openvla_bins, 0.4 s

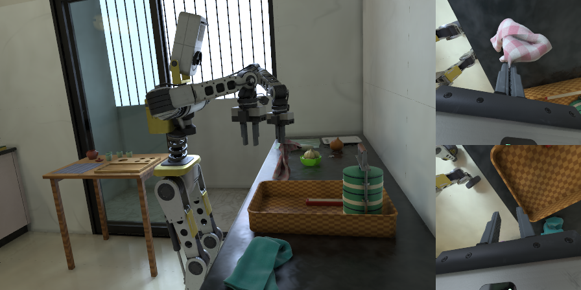R 113 -11 1166, 9 97 21, 81 5 -58, 30. L 277 -21 1478, 9 97 21, 71 8 -70, 2. Base. Camera 495, -9 -97 -21

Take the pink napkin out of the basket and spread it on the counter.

128 128 128 128 128 128 70 151 160 160 128 123 128 4 128 128 128
